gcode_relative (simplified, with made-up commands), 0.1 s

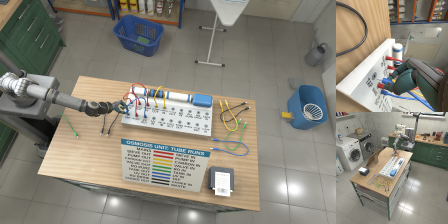R 712 -13 92, 69 -13 -71, 19 98 0, 2, tips 12 28 104, 13 48 105, 5 38 53. Base. Camera 1009 -535 1191, -5 45 -89, 99 14 2

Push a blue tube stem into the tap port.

G91 G1 X1.0 Y0.6 Z-0.5 A0.0 B0.0 C0.0 S0.0
